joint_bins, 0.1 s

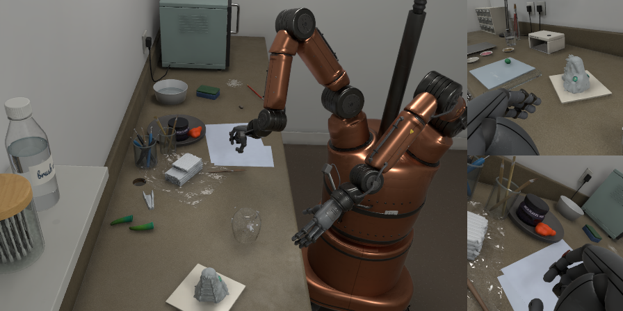R joints 56 13 16 136 91 -64 -2, 192 -506 92, 8 -28 -96, -76 -64 12, 14, tips 14 21 90, 14 58 92, 5 36 62, -8 34 55. L joints -35 60 -9 87 -42 -12 82, 549 -236 117, -7 -70 -71, -100 9 1, 81, tips 12 19 99, 18 -97 100, 3 -98 101, -11 -98 98. Torso joints 26. Camera 1496 -216 957, -81 -18 -56, -25 97 4

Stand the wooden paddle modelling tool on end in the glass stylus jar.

127 133 128 134 121 129 153 44 128 128 128 128 128 128 128 128 128 128 128 128 128 128 128 128 128 128 128 254 128 128 128 128 128 128 128 128 128 128 128 128 128
